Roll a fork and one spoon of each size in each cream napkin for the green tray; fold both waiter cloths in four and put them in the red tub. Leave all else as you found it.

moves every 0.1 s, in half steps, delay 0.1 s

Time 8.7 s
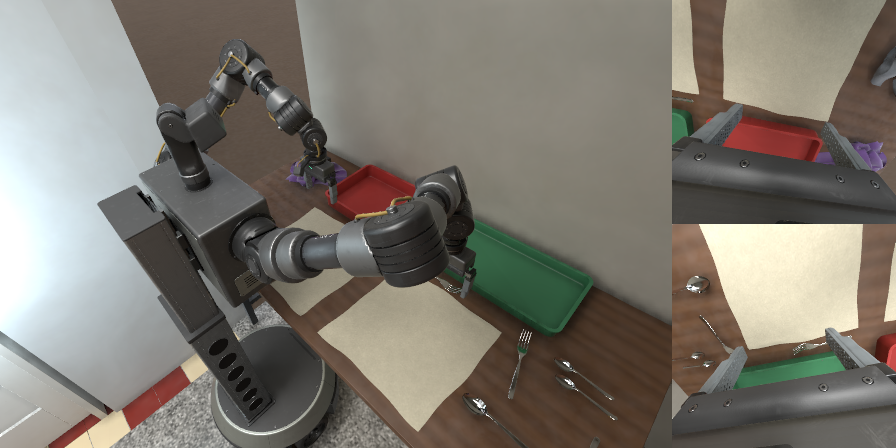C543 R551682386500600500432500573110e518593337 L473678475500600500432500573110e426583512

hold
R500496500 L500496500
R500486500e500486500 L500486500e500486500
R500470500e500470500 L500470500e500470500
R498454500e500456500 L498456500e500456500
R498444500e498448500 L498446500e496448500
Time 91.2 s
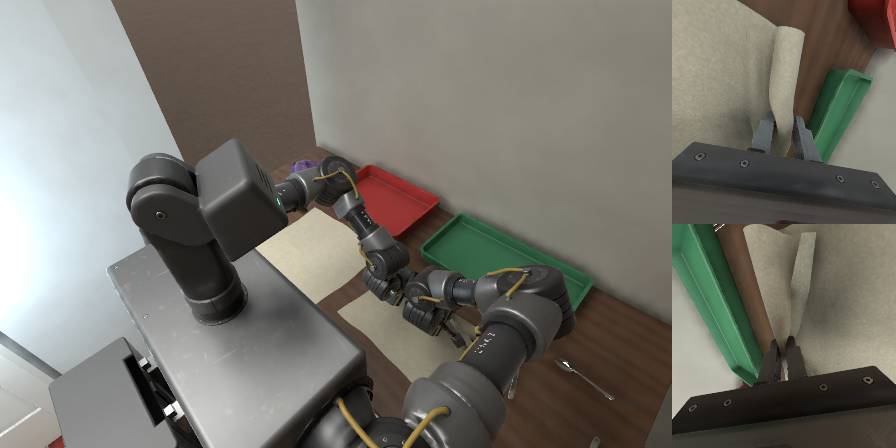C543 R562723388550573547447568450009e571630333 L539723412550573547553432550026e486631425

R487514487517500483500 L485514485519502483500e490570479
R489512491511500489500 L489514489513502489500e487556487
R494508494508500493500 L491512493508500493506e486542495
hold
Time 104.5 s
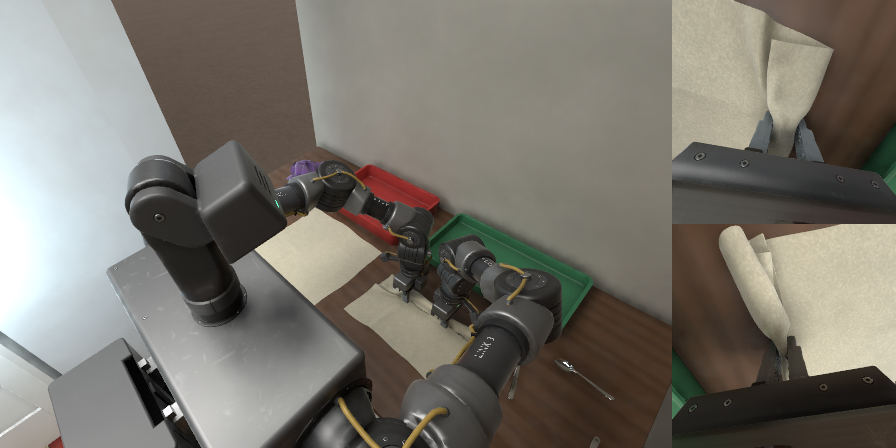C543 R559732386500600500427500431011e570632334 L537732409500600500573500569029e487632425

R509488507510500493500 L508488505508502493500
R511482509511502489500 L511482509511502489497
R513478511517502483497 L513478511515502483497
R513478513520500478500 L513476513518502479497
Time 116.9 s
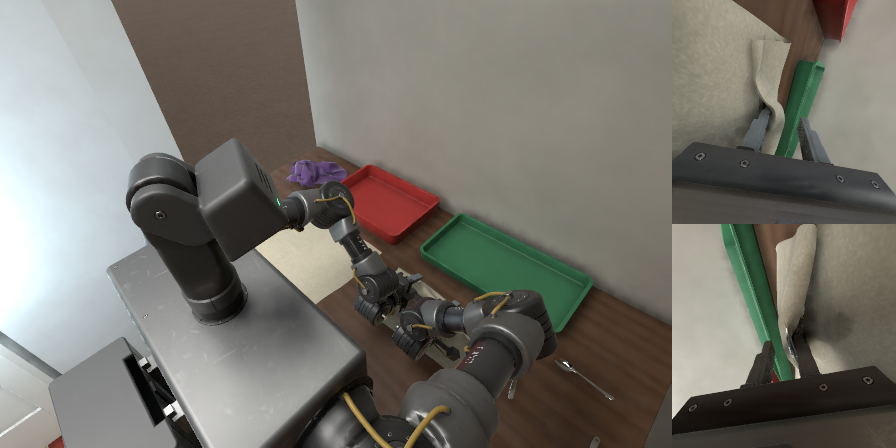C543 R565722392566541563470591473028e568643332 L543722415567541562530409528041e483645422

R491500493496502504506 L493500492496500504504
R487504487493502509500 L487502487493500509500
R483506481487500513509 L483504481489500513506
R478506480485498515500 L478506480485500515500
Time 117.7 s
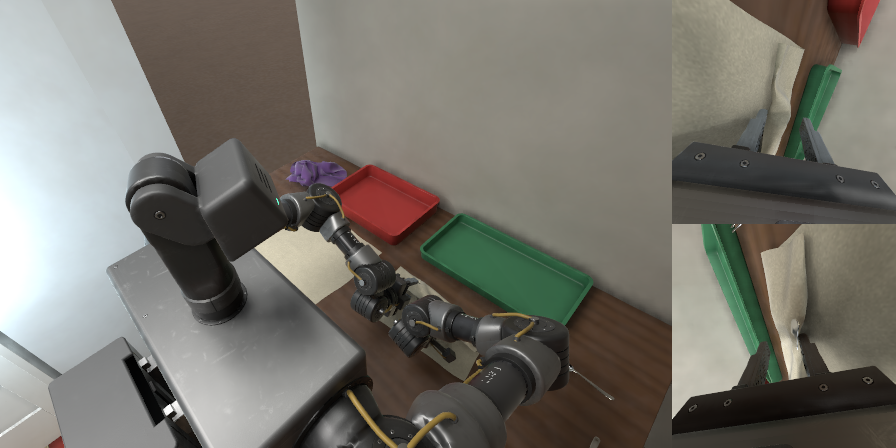C543 R560723387561556556459583462041e573650321 L538723410560556557541417538047e474651427

R489492489480500524504 L489494489478500522500e442564500
R493488492478500524500 L493488492476500524500e455562489
R496486496478500524505e496506500 L497488490478502522505e518478501
R496484496476500524500e506460528 L496486496478500524500e559408516
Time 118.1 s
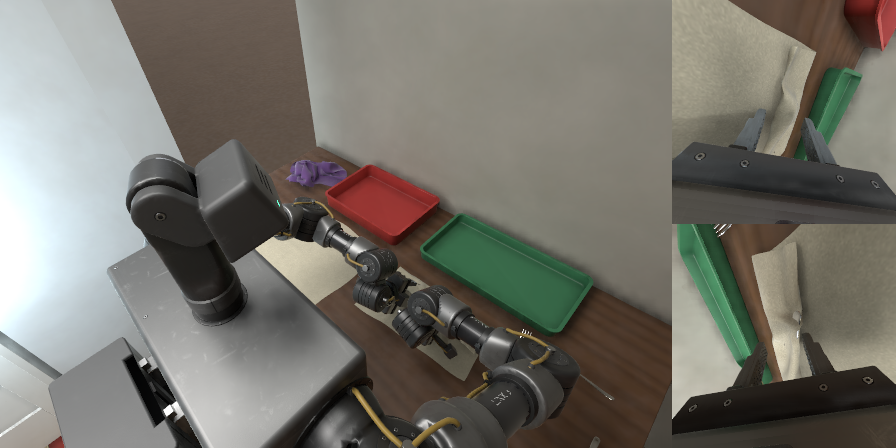C543 R558722384551571549448571452049e573658314 L536722408552571548552429548051e466662427

R498482496476500526500e515430539 L494484500478498526500e562386525
R500484494474500526500e520426533 L492486505474496530500e536412521
R502482496472502528497e520428525 L494484502474498530497e522426520
R510480497472500528500e521430514 L497482512474500528500e512430523
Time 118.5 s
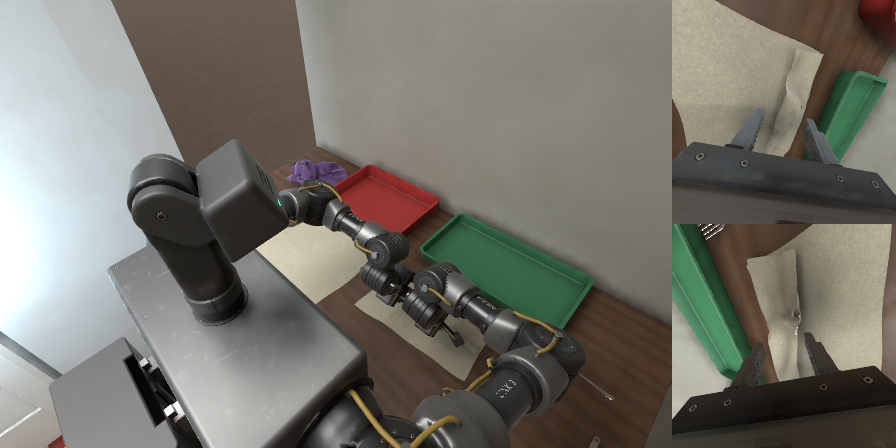C543 R557719383539585537438553442054e575648319 L535719407539584537562446558056e474646430

R524480498474500528500e525430506 L500480524474500528500e504432526
R538480497474500528497e524434502 L503480538474500528497e498434526
R546480499474500528500e518436505 L503478544472500528500e501434520
R546480499474500528497e511440509 L503480546474500526497e507438512
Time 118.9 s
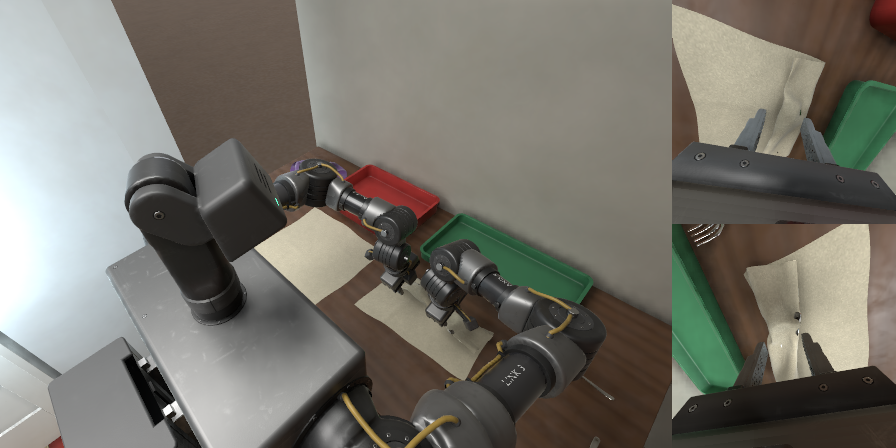C543 R561716383523595521431531435048e579635322 L534716411522595522569469565050e476633434

R546480499474500528500e501442518 L503478546474500526500e516442501
R538480501478500526497e494450523 L501480540478500524497e519454493
R532484500483500519500e490462523 L500484532481500519500e521466490
R520490500489500513500 L501490518487500513497e515480489
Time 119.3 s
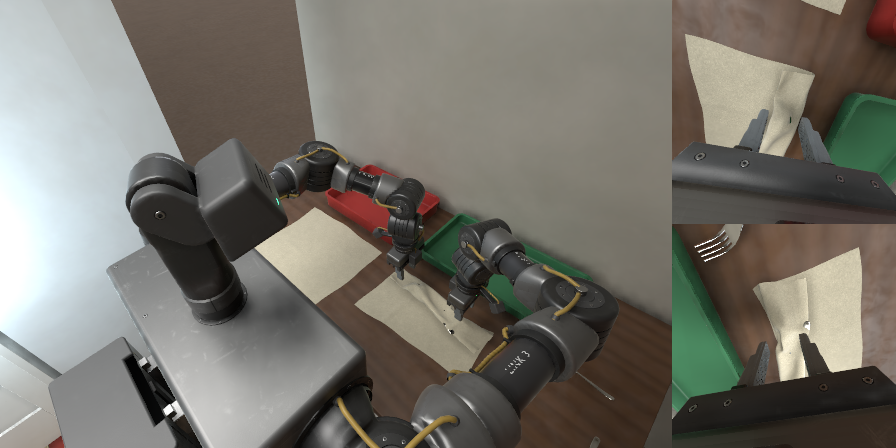C543 R569712383505600505427507432042e580625324 L535712420505600506573492568044e478623435

L501494508
hold
hold
R500498498500500500497 L500500500
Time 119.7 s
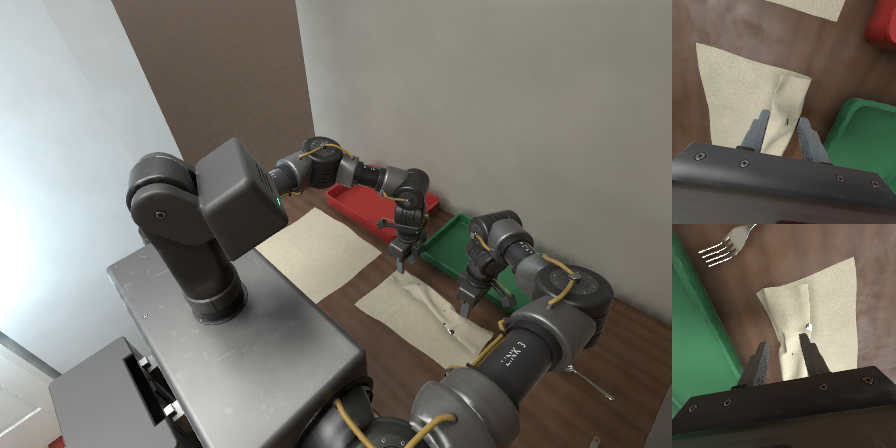C543 R572711383499600500427499432042e579622327 L535711422500600500573500568041e480620434

hold
R500500500
R500502500 L500502500500500500497
R502508500 L500508506
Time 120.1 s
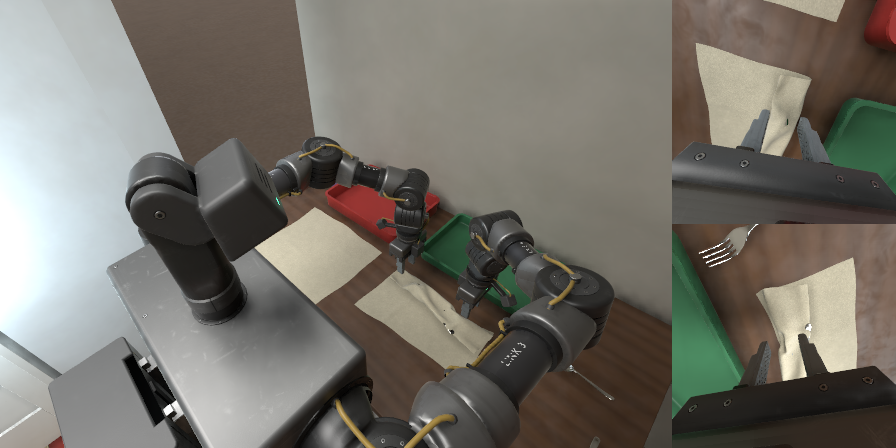C543 R572711383499600500427499432039e579622327 L535711422500600500573500568041e480620434

R508514499498500500497e496498504 L501514514498500502496e504500494
R514524499496500502500e493496511 L504524524496500502500e509504489
R518530499496500504500e489496515 L506530530496500504500
R518534499496500504500 L505536534496500504500
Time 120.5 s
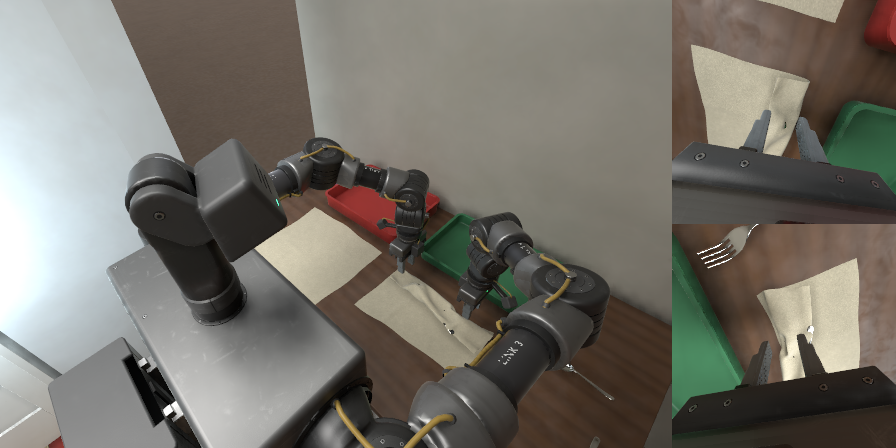C543 R573713383499600499427498432036e578622328 L535713424499600499573502568037e481620433

R518536499496500504500 L504536532496500504500
R516534499496500504500 L504532528496500502497
R514532499498500502497 L504532522496500502497
R508528497498500502497 L503528514
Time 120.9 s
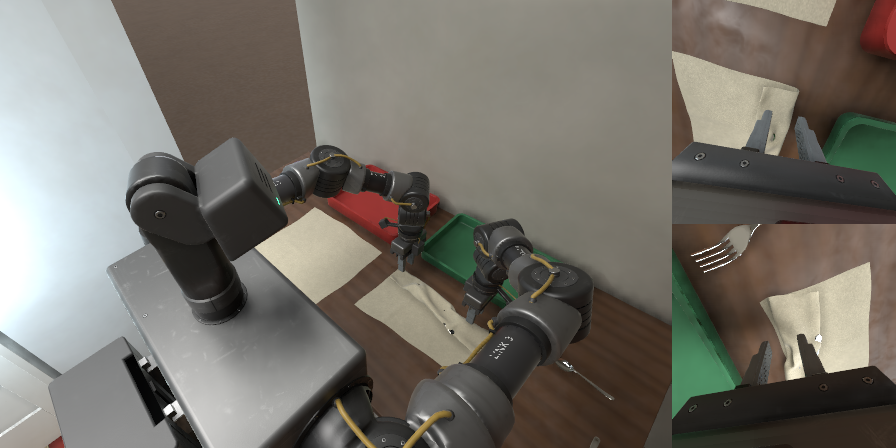C543 R576719383496600497427495432036e575624330 L536719430496600496573505568034e484625429

R502526500500500500497 L501526508
R500524500 L500524502
R500526500 L498526500
R500524500 L500524500
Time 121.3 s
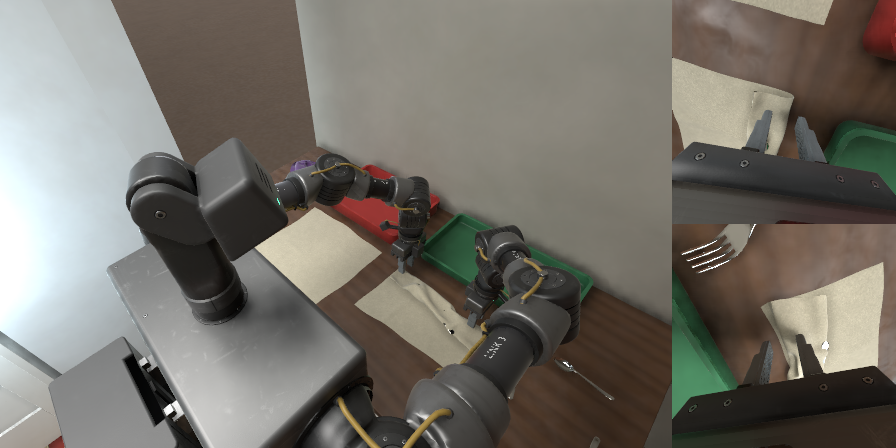C543 R578725382495600496427493432033e573628332 L537725432495600495573507568034e486628426

R500524500 L500524500
R500520498 L500520500
R500514498 L500514500
R500506500
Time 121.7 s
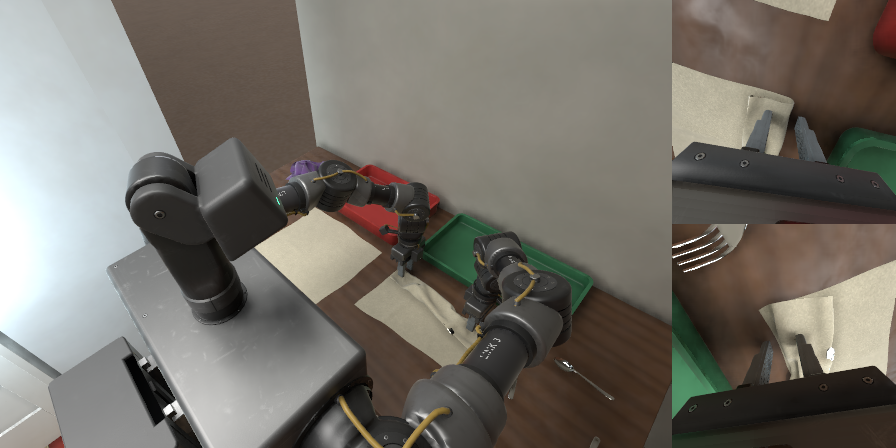C543 R578729382495600496427493432033e572631332 L537730432495600495573507568034e487632424

hold
hold
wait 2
R500502500 L500502498
R500504500 L500504498
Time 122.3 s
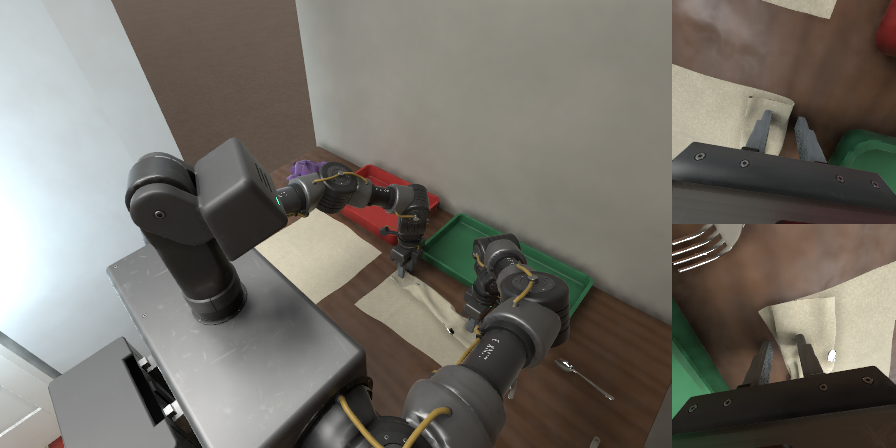C543 R578730382495600496427494432033e572632332 L537730432495600495573507568034e487632424

R498506500 L500506498
R498506500 L500506500
R500506500 L500506500
R500506498 L500506500
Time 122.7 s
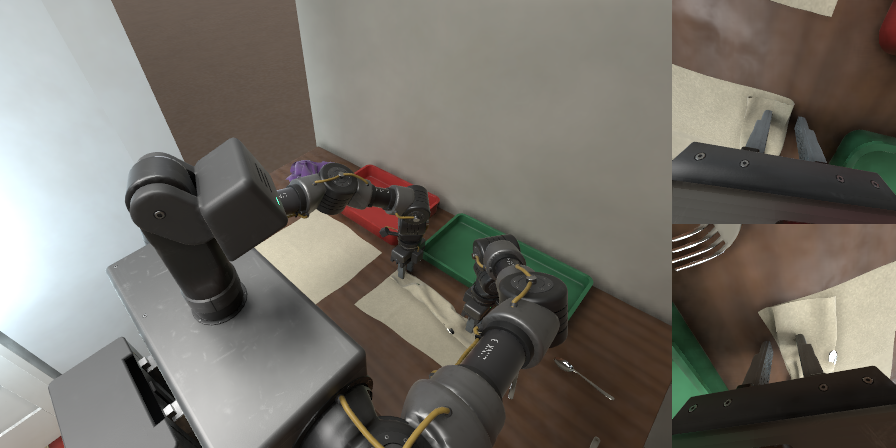C543 R577731382495600496427494432033e571632333 L537731432495600495573507568034e487633423

R500506498 L498506500
R500506498498500500497 L498508500500500500497
L498506500
R500506498500500500494 L498506498500500500494
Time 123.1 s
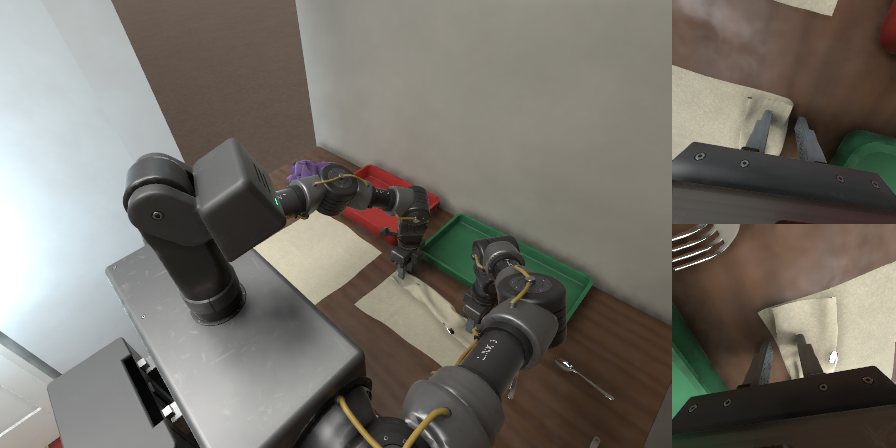C543 R577731382495600496427494432033e571633333 L537732432496600495573506568034e487633423

R498506496500500500495 L496506498500500500495
R496506494502500500494 L496506498502500500494
R496506494 L496506496502500498495
R496506496502500498494 L496506498504500498494
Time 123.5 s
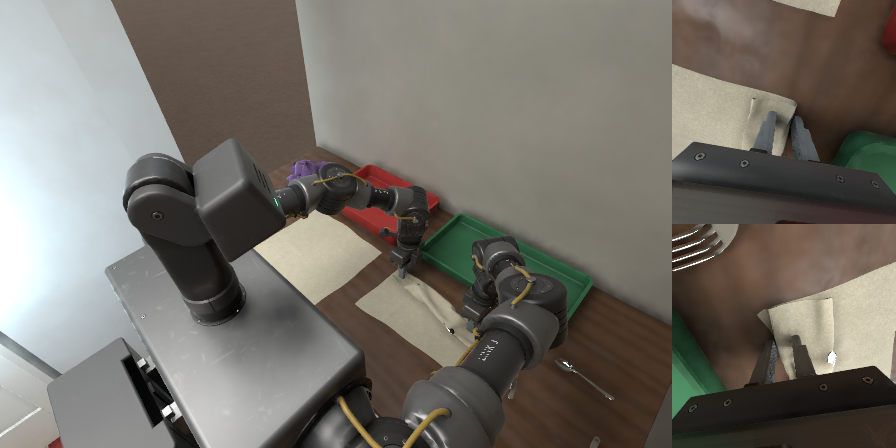C543 R577731382496600496427494432022e571633332 L536732432496600495573506568022e487633424

R496506496 L496506496
R496506496502500496494 L496506496502500498494
R496506494 L496506496502500498500
R496504494502500498497 L496506496502500498497
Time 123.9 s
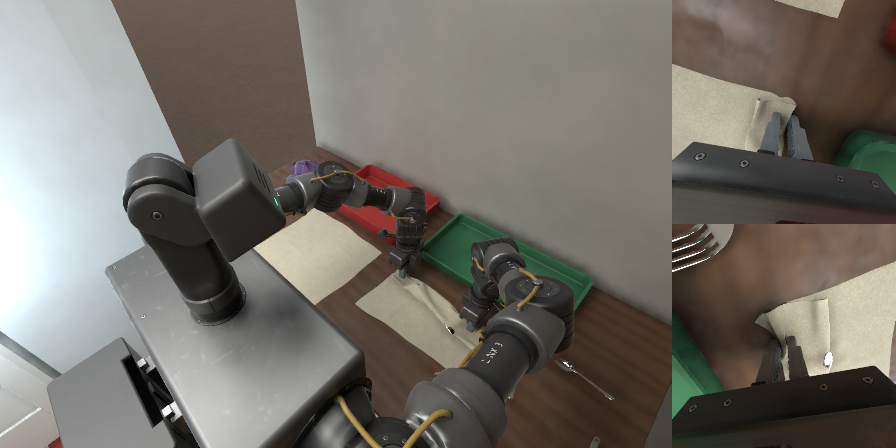C543 R576731381497600497427496432011e573633330 L536731431497600498573504568012e485633426

R496506494502500498500 L494506496502500498500
R496506494502500498497 L494506496502500498497
R496506494 L494506496502500498500
R496508494502500498500 L494508496
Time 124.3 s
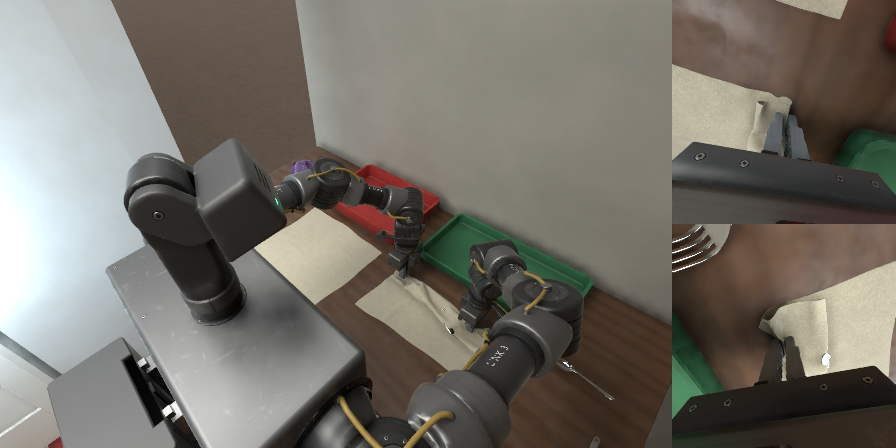C543 R576731381499600499427499432006e575632328 L535731430499600499573501568006e483632429

R500508494500500498497 L496506496
R500504496 L496506498500500500497
L498506498500500500504
L498510500500500500504
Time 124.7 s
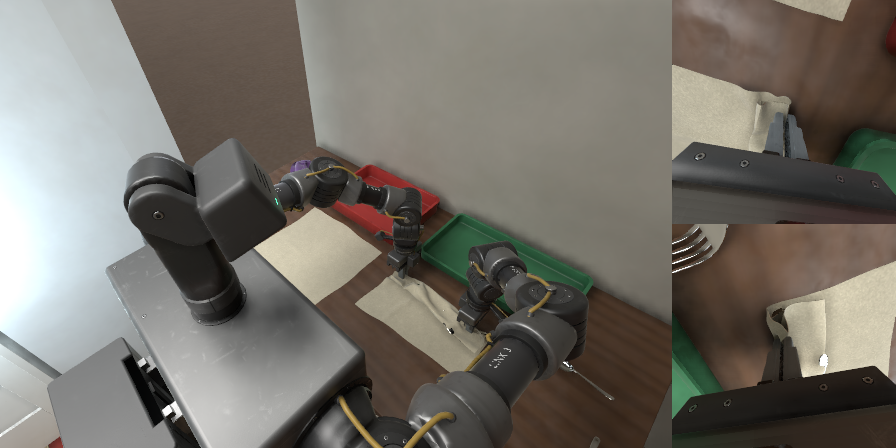C543 R575731380500600500427500432002e576632327 L534731430500600500573500568005e482632430

R500506500500500500504
L498508500
hold
hold
hold
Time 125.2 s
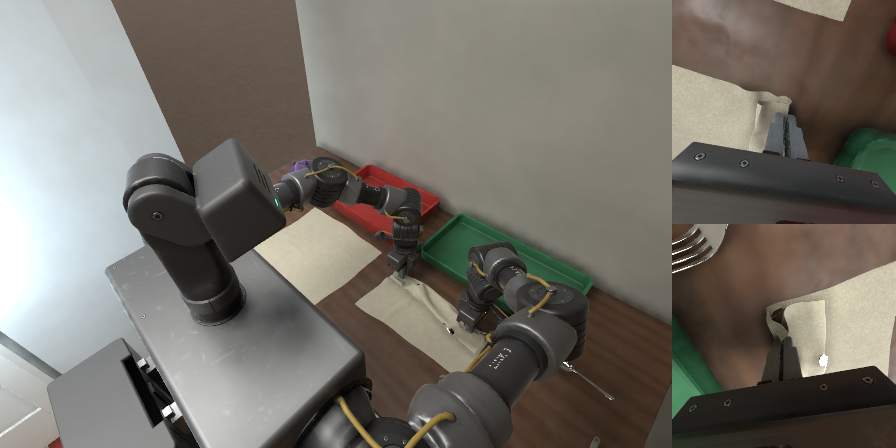C543 R575731380500600500427500432002e576632327 L534731430500600500573500568005e481632430

hold
R500502498 L498506498500500500500
R500498498502500498500 L496502498502500498500
R498490496504500496500 L494494496504500496500
R498482496506500496500 L494486494506500494500
R494474494508498493500 L493482492506500494500
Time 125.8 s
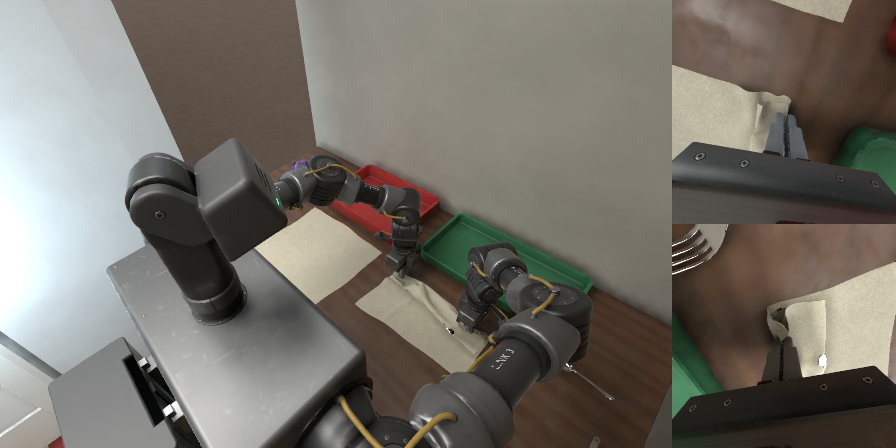C543 R575731380501600500427501432002e577632326 L534731429501600501573499568004e480631431

R493474492507498491500 L491478493507500491504
R491476491509500489500 L489478491509500489500
R489478489511500489500 L487478491511500487500
R487478489513500487500 L487478489511500487500
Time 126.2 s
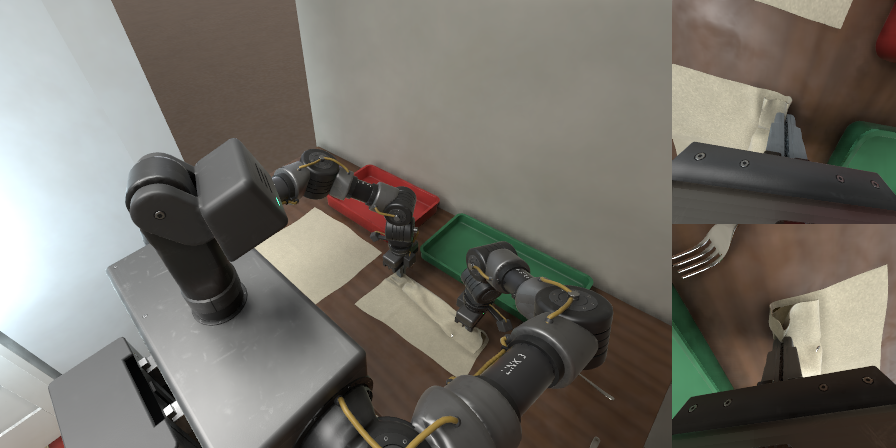C543 R574726378507600506428509431002e581629322 L532727428506600506573491568002e476629436

R485480487513500487500 L487478487513500487500
R485484485513500487500 L485482485513500487500
R485486483513500487500 L485486483515500485500
R483490483515500485500 L483490483515500485500
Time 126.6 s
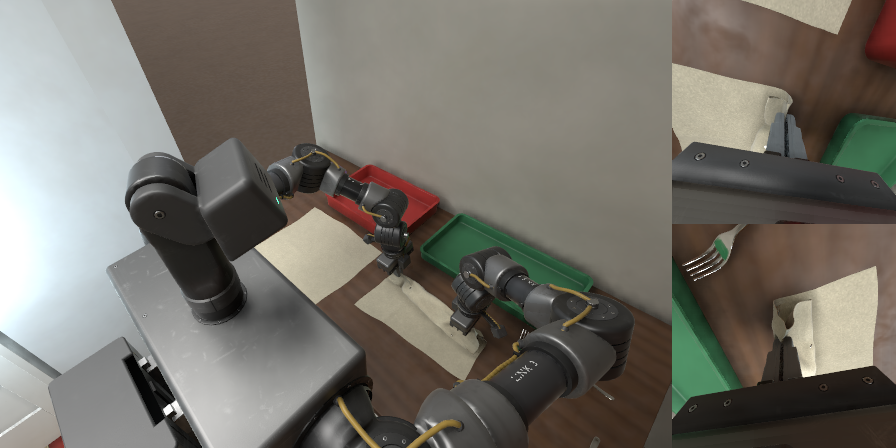C543 R571722376515598514429521433002e584628317 L530723426515598514572479567002e471627440

R481494483515500483500 L481494481515500485500
R481498481515500483500 L479498484515500485500
R483498483513500485500 L481498483513500485500
R485498485511500489500 L485498485511500487500
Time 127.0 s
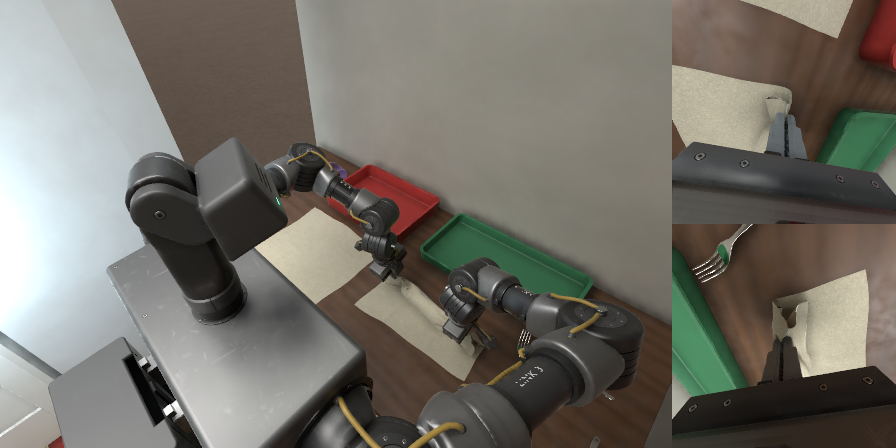C543 R568721373525594523432534435002e586628314 L526721422525594524569466564002e468628442

R489500491507500491500 L491500489507500491500
R494500494 L496500494
R498500498502500498500
hold
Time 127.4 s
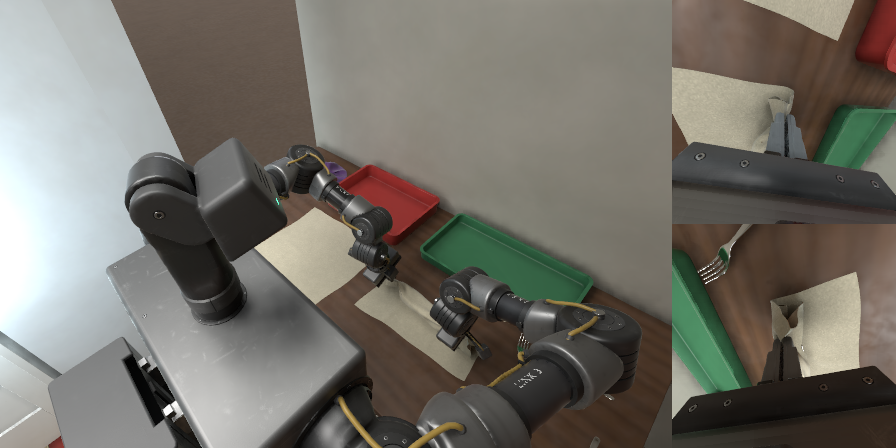C543 R565721371530591529434542438002e586630314 L524721420531591529566458562002e467630442

hold
hold
R498502498502500498500 L498502496502500498500
R496502496504500496500 L494502494504500496500
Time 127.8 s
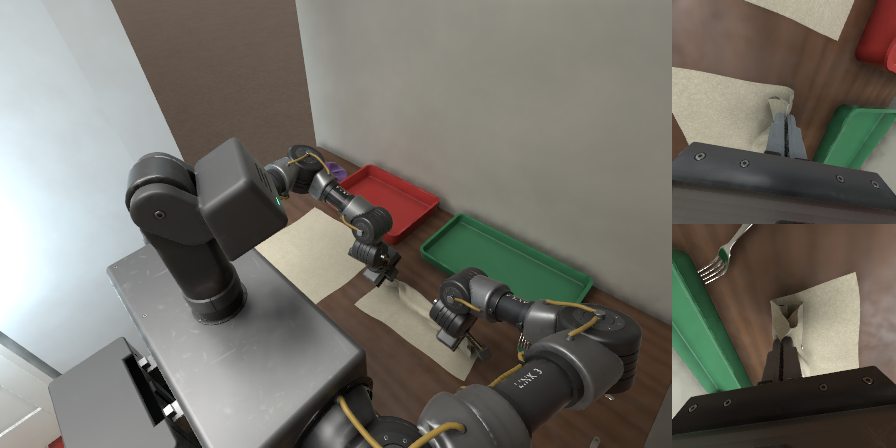C543 R565721371531591529434542438002e586630314 L524721420531591529566458562002e467630442

R491506491508500493500 L487506491508500493500
R487506487509500489500e493510509 L485506489511500489500
R485510483511500487500 L483508485513500487500e509512491
R483510485511500487500 L481508483513500487500e511516489
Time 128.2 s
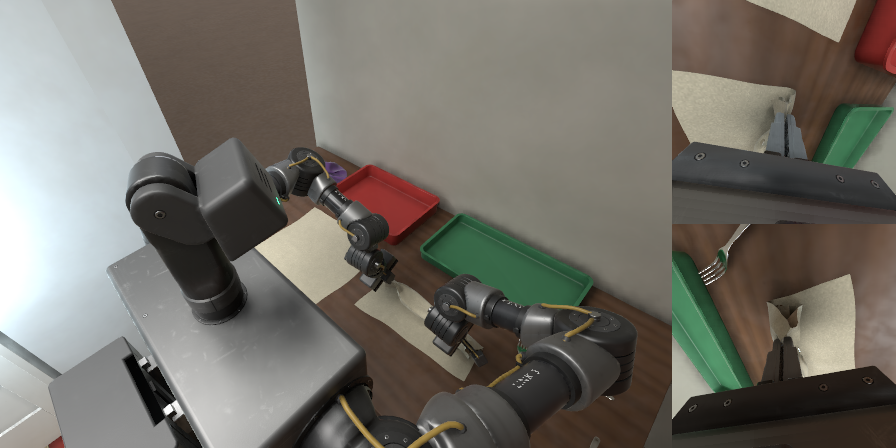C543 R564722369535588533436548440002e585632314 L522722419535587533564451560002e467631442

R487512485511502489500 L483510485511500489500
R487514487509502489500 L483514483509500491500
R487516489509500489500 L485516485509500491500
R487518489507500489500 L485518485509500491500
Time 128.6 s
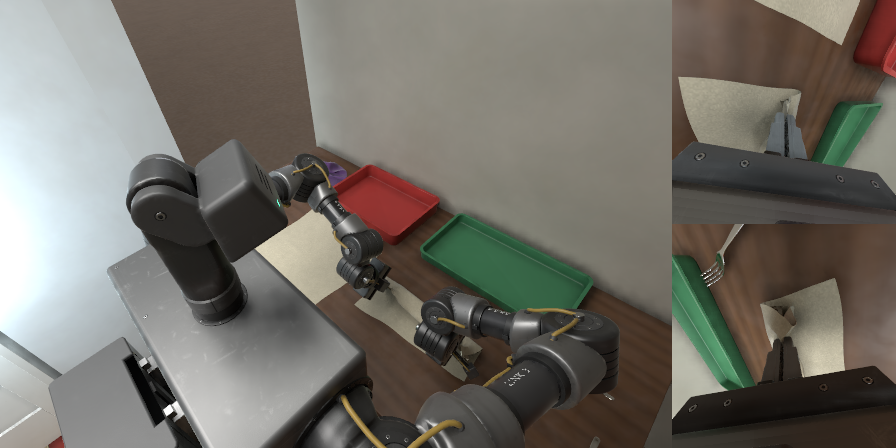C543 R561724366541582539440557444002e583636316 L519724416541582539560443556002e469635440

R489518491507500491500 L487520489509500491500
R491518491507500491500 L489518489507500491500
R493514492506500494500 L491514493506500494500
R496510494506500496500 L494510494504500496500
